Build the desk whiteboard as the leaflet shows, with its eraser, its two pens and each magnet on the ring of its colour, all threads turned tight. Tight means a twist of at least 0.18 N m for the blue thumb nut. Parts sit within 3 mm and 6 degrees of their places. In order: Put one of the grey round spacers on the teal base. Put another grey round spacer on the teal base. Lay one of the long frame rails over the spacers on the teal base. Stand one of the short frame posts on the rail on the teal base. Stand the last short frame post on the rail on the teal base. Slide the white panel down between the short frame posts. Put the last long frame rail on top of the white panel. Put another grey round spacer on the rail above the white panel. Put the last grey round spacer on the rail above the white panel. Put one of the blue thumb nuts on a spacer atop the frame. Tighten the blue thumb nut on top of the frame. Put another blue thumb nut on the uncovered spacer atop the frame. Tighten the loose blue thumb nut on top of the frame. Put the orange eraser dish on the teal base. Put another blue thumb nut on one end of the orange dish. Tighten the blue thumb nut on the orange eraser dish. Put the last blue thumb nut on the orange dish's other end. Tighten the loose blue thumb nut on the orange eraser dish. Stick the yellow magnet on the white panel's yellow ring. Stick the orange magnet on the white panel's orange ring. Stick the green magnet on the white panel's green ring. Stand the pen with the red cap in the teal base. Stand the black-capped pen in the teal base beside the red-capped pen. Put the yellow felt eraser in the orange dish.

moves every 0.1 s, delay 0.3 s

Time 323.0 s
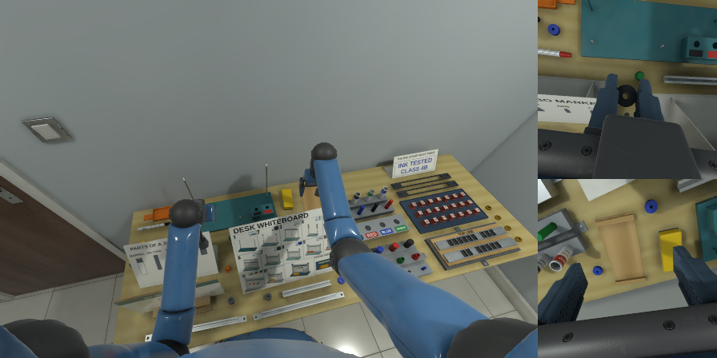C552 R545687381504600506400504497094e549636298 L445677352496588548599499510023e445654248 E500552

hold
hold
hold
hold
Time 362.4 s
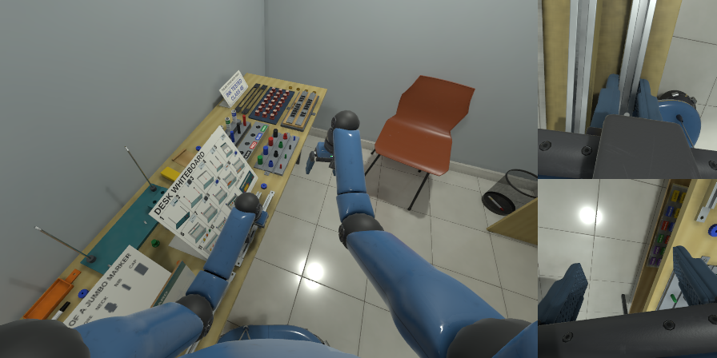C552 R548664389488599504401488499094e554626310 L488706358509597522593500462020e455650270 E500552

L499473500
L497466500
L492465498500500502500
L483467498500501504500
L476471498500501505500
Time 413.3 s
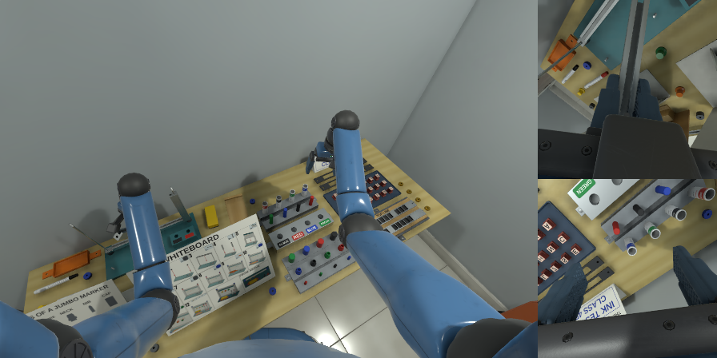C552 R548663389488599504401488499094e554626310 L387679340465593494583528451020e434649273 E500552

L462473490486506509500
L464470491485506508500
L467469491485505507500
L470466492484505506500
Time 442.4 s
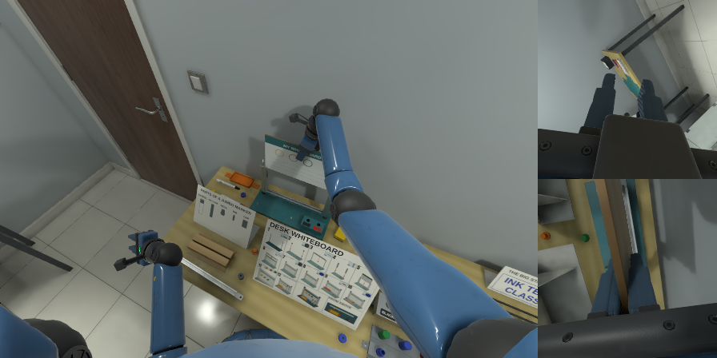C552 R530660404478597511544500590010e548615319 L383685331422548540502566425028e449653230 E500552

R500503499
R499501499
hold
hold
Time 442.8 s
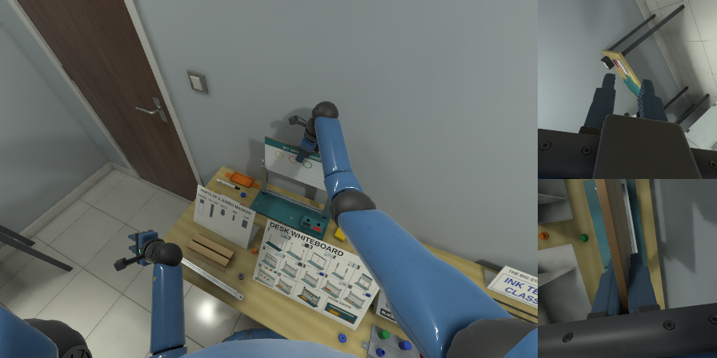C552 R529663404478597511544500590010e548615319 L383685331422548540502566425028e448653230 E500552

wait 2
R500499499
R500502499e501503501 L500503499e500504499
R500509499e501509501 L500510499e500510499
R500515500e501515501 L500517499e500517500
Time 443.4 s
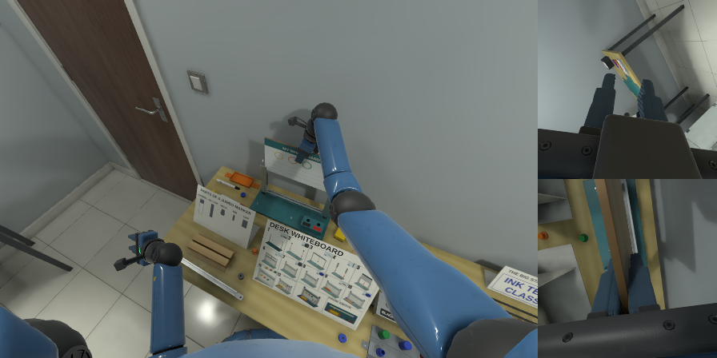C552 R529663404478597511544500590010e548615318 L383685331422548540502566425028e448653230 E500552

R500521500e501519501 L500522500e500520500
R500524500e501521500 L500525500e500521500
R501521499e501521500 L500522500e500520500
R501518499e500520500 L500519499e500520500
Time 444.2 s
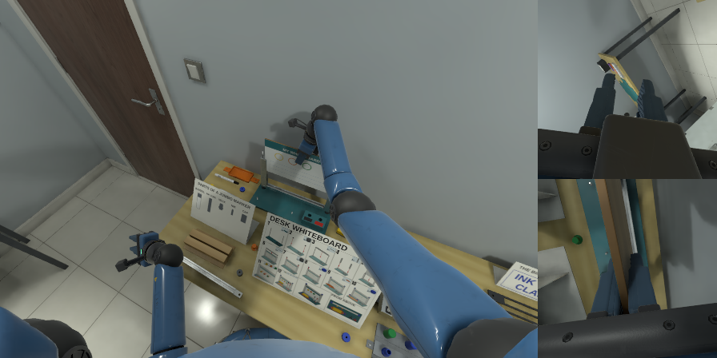C552 R529665404478597511544500590010e548615318 L383687331422548540502566425028e448653230 E500552

R500519499e500520500 L500520500e500520500
R500517499e500519500 L500519499e500520499
R500517499e500519501 L500518499e500520499
R500514499e500519501 L500515499e500520499
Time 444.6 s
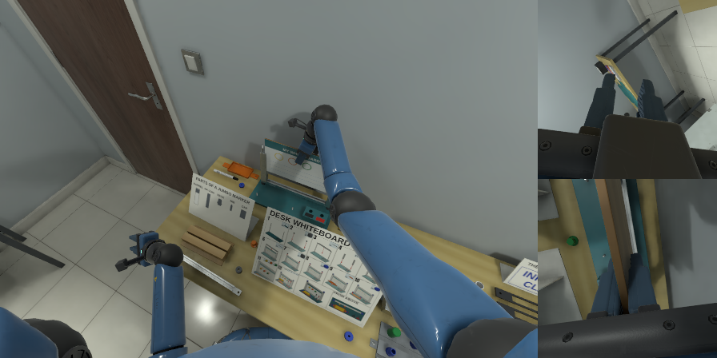C552 R529665404478597511544500590010e548615318 L383687331422548540502566425028e448653230 E500552

R500508499e500515501 L500509499e500517499
hold
hold
hold
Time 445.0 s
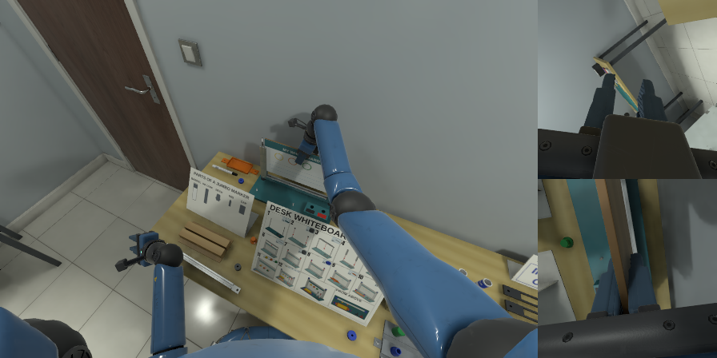C552 R529664404478597511545500590010e548615318 L383686331422548540501566425028e448653230 E500552

hold
hold
R500506500
R499512499
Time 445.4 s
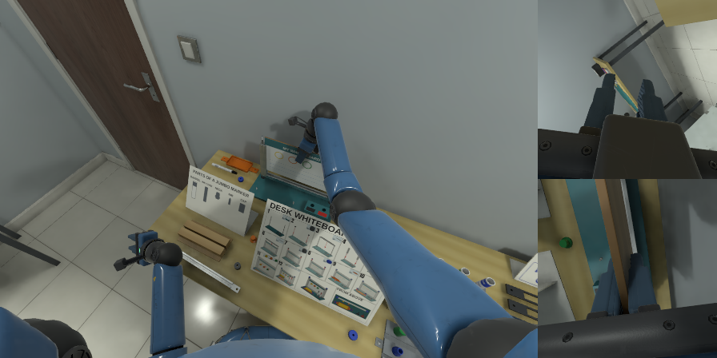C552 R529663404478597511545500590010e548615318 L383685331422548540502566425028e448653230 E500552

R499513499
R500510499500499500500 L500500500
hold
R500500499
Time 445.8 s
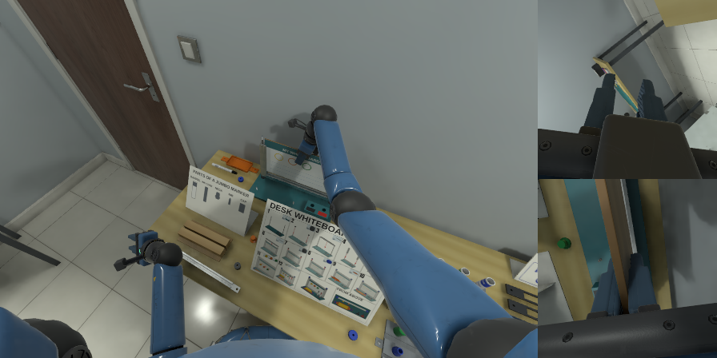C552 R529666404478597511545500590010e548616318 L383685331422548540502566425028e448653230 E500552

hold
hold
hold
hold
hold
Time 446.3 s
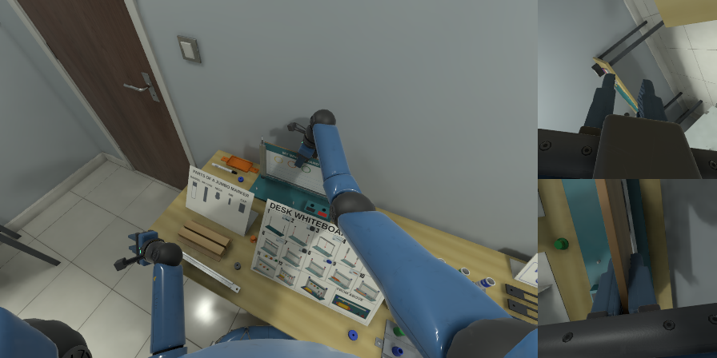C552 R529669404478597511544500590010e548616318 L383685331422548540502566425028e448653230 E500552

R499499500
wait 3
R500499499
R500501499
R500502499
R500503499
R500503500
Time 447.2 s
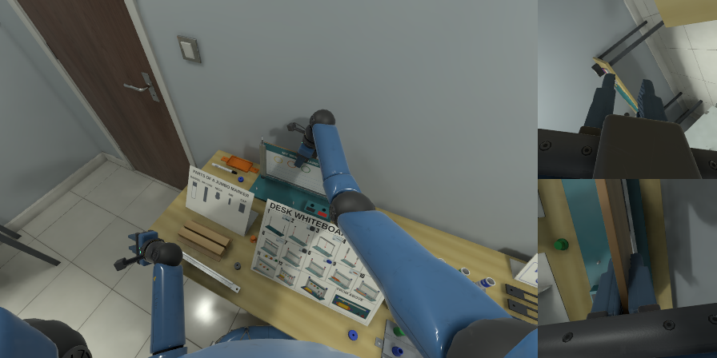C552 R529669404478597511544500590010e547616318 L383685331422548540502566425028e448653230 E500552

R500503500
R500503499
R500503499
R500502499
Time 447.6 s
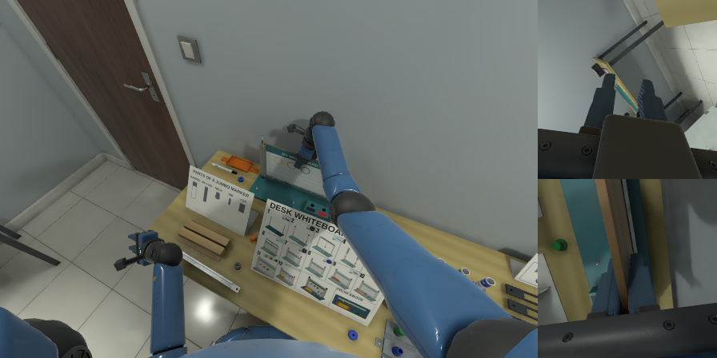C552 R529671404478597511544500590010e547616318 L383685331422548540502566425028e448653230 E500552

hold
hold
R500500499500500500510
R500500499500500500508
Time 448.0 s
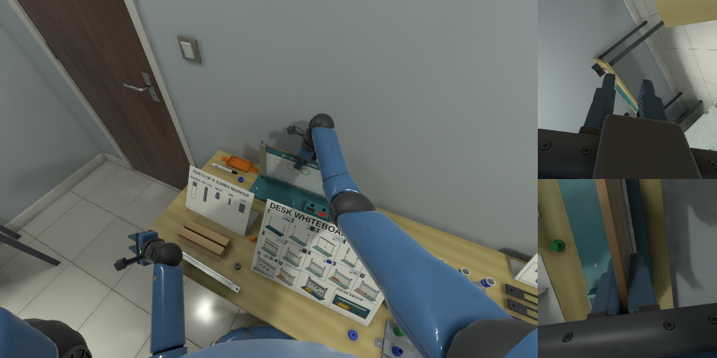C552 R529673405478597511544500590010e547616318 L383685331422548540502566425028e448653230 E500552

hold
hold
hold
hold
hold
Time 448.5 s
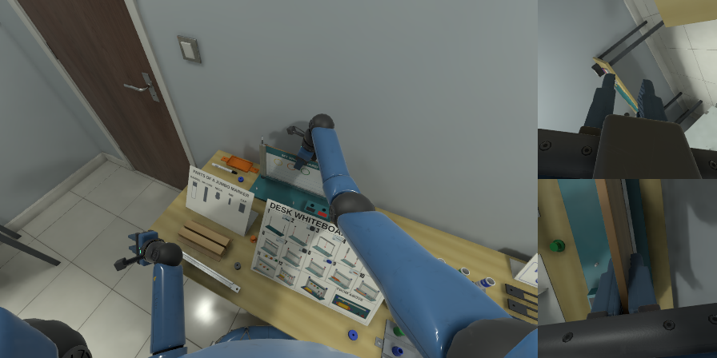C552 R529673405478597511544499590013e547616318 L383685331422548540502566425028e448653230 E500552

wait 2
R500486500
R500473500
R500464500
R500460500
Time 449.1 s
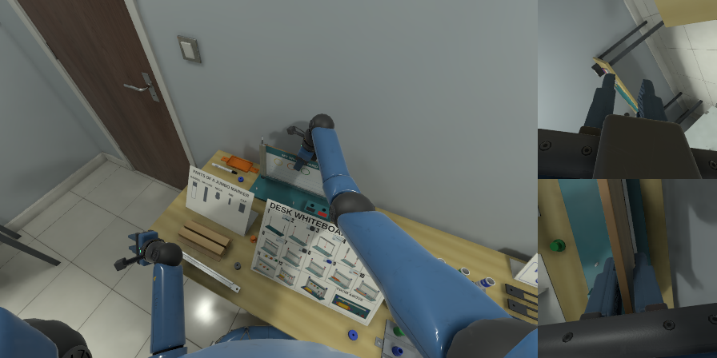C552 R529673405478597511544500590018e547616318 L383685331422548540502566425028e448653230 E500552

R500461500499500500500
R498467499499500499500
R494473496498499497500
R490477495497498494500
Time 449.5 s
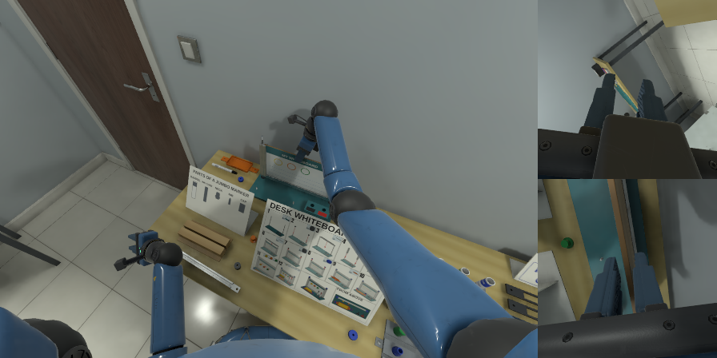C552 R529659405478597511544499590018e547615319 L383685331422548540502566425028e448653230 E500552

R489482494497498494500
R490486494497498495500
R494492496498499497500
hold
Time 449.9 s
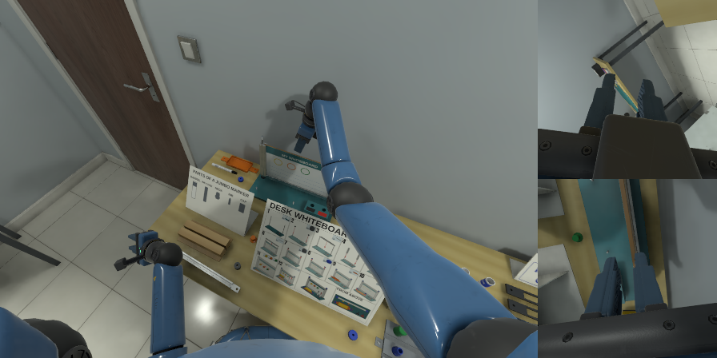C552 R527647404481598509543500590018e545610322 L383685331422548540502566425028e448653230 E500552

R501500500
hold
hold
hold
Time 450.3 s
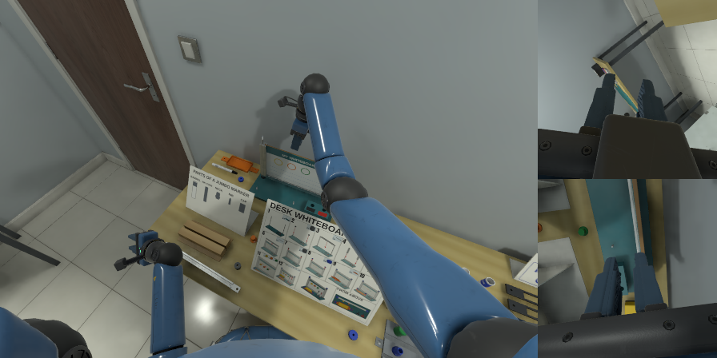C552 R524642402487599506541500591018e542608323 L384685331422548540502566425028e449653230 E500552

B500502499
B499506496
B497513491
B496520486
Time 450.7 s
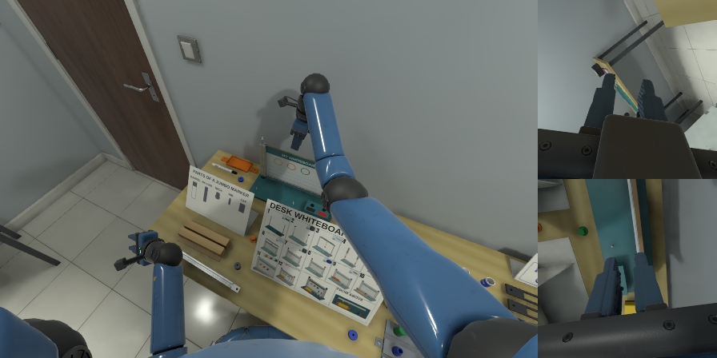C552 R524642402487599506541500591018e542608323 L383685331422548540502566425028e448653230 E500552

B496527481
L497501499 B495533478
B494539474
B493543471
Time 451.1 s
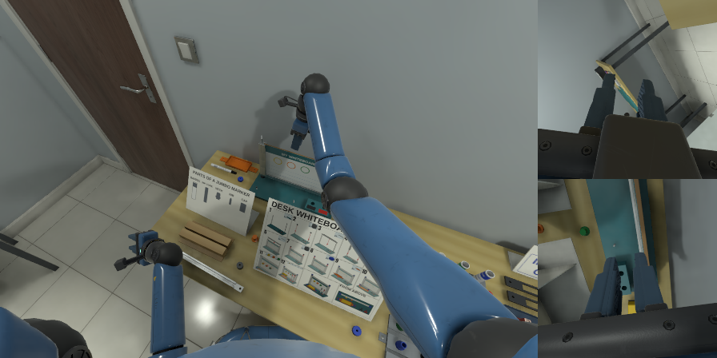C552 R524643402487599506541501591018e541608323 L383685331422548540501566425028e447653230 E500552

B493546468
B492549465
B492552463
B492554463
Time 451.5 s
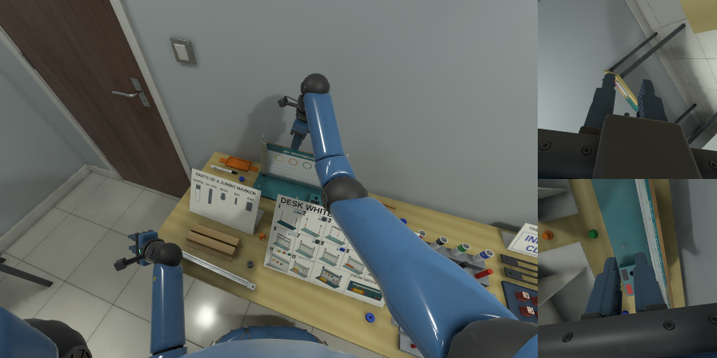C552 R524642402487599506541500591018e543608324 L383685331422548540502566425028e451653230 E500552

B492555463
B492555463
B492553463
B492551464
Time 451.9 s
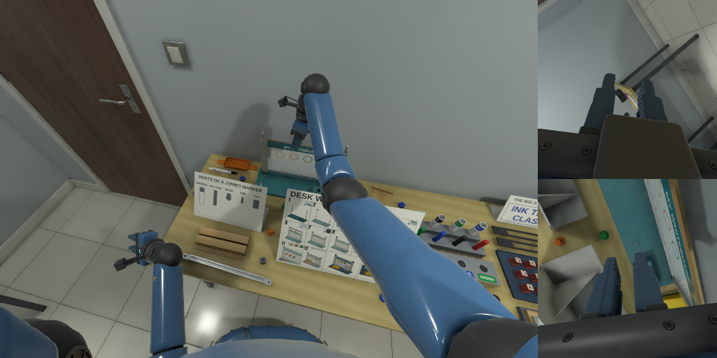C552 R524642402487599506541500591018e543608324 L383685331422548540502566425028e451653230 E500552

B493548466
B493544469
B494540472
B494535476
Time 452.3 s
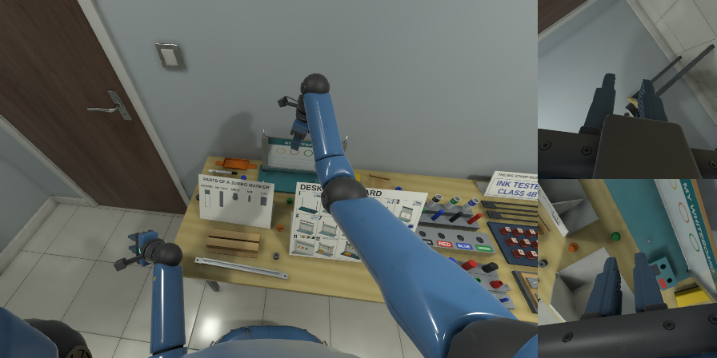C552 R524642402487599506541500591018e544608324 L383685331422548540502566425028e451653230 E500552

B495530480
B496524484
B497517488
B498510493
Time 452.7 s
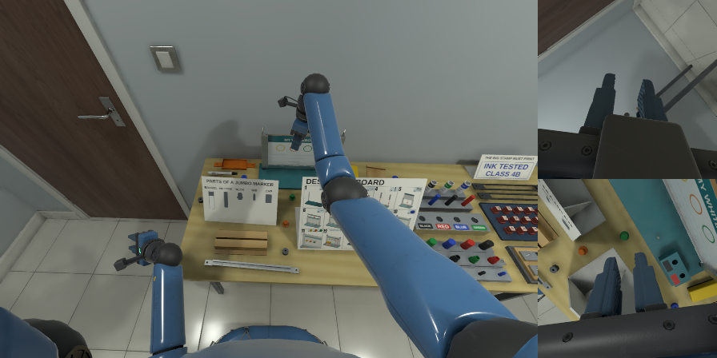C552 R524642402487599506541500591018e543608324 L384685331422548540502566425028e451653230 E500552

hold
hold
hold
hold
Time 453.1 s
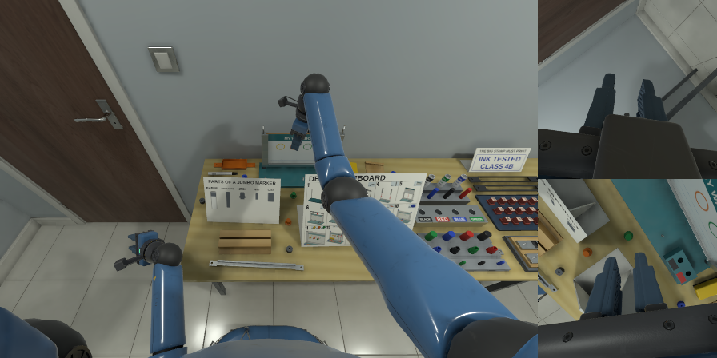C552 R524642402487599506541500591018e543608323 L384685331422548540502566425028e449653230 E500552

hold
hold
hold
hold
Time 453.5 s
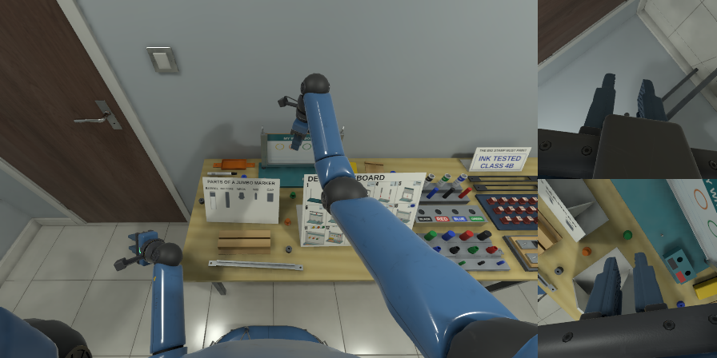C552 R524642402487599506541500591018e542608323 L383685331422548540501566425028e448653230 E500552

hold
R494507490500499500500
R486515480500497500540
R482524472501496500540
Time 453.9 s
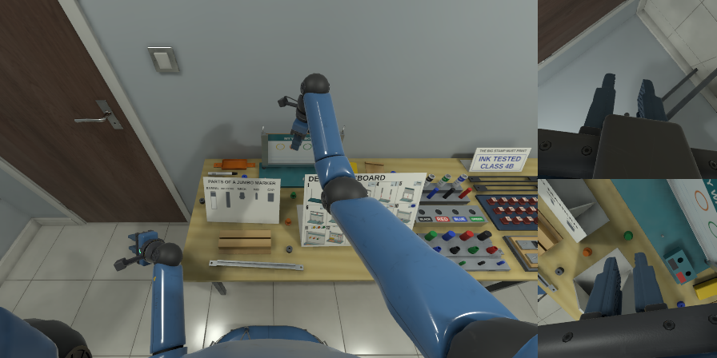C552 R524642402487599506541500591018e542608323 L383685331422548540502566425028e449653230 E500552

R482528468502495500540
R485532464501495500540
R487532462501495501534
R488530460501494501500
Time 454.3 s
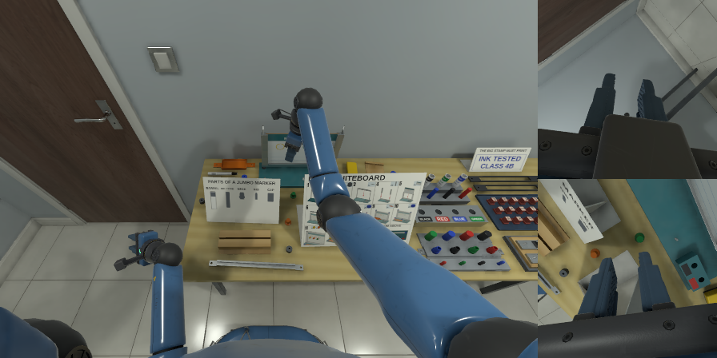C552 R518650393487599506537499593034e540617317 L383685331422548540502566425028e449653230 E500552

R489528458501494501500
R491527457500495501500
R492526455500495501500
R495523454500494501500
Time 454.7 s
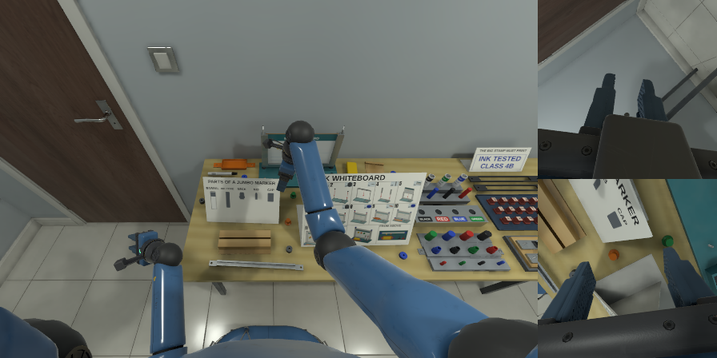C552 R513662378486599507530498595075e539633301 L383685331422548540502566425028e448653230 E500552

R497522453499494501500
R499521452498495501500
R500519452499495502500
R502516453499494502500
